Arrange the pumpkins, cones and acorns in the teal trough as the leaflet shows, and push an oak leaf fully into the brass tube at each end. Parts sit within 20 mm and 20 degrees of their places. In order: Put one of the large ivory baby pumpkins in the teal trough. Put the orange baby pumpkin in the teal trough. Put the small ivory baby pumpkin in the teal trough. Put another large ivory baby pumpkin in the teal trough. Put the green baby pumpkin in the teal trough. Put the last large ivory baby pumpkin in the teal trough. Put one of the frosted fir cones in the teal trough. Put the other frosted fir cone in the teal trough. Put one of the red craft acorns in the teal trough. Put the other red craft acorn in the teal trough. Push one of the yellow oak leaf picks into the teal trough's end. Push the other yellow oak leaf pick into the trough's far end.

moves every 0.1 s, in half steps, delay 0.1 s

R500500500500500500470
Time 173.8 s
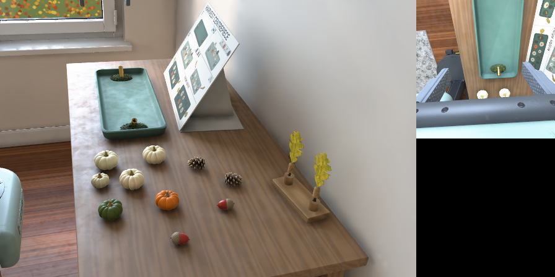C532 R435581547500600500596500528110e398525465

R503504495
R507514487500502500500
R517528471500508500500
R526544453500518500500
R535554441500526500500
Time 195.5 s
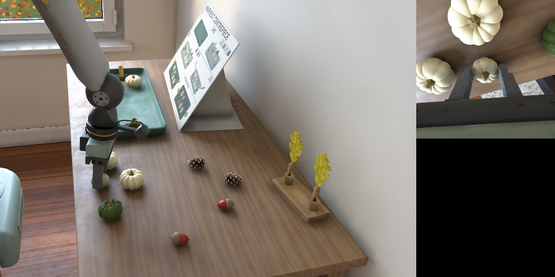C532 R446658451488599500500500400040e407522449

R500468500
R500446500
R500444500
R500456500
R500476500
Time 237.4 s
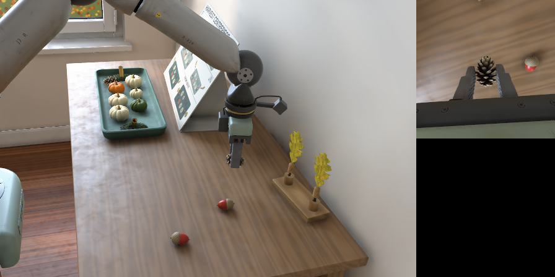C532 R523644459500600500502500400031e442546458

R448478563500492500500
R435488575498492501500
R432496581498492501500
R431498584501492502500
R430498582501492502500
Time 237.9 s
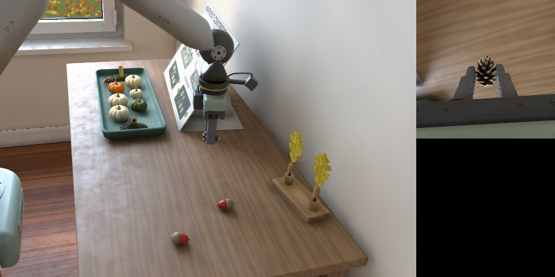C532 R507640478500600500509500400031e430538463

R429500580500492500500
R430500582500490500500
R432500581501490502500
R430500582501492502500
R430500582500492500500
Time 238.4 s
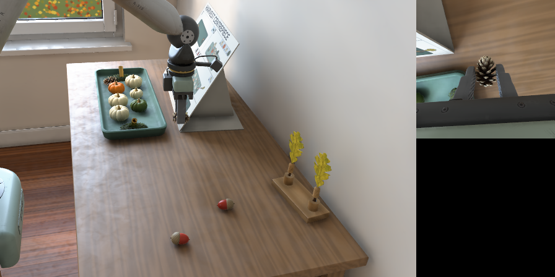C532 R488640500500600500517500401031e418534469

R430502582500492500500
R432506581500492500500
R435512578500492500500
R443528569500494500500
R454544555500496500500
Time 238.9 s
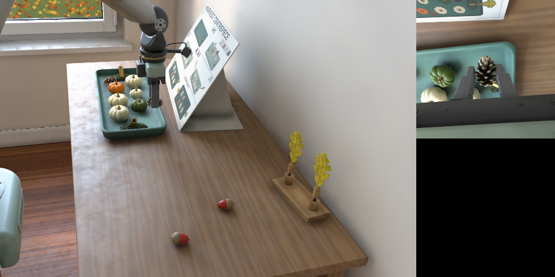C532 R469642523500600500524500403031e408534476

R474556531
R492558509
R500544500
R500528500
R500514500
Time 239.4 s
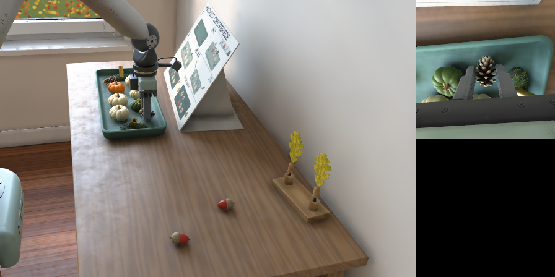C532 R464655528500600500525500403031e408540484

R502506499500500500510
R502506499500500500507
hold
hold
hold
hold
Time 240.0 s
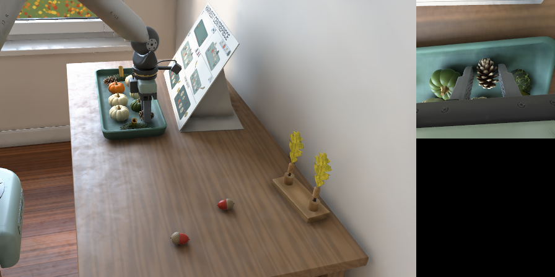C532 R464657528500600500525500403038e409541484

R500484500
R502466499
R504446492
R511438481
R526446453500502500500
